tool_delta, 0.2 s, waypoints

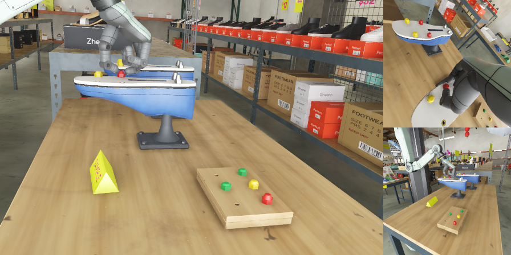R -160 133 846, -11 99 -9, 76 14 63, 8, tips 22 37 128, 23 76 131, 8 52 88, -13 48 79. Base. Camera 297, 2 29 96, 100 -6 0

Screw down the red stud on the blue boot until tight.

R500501500500495464499t500500500i500500500m500500502r500500501 B500500500
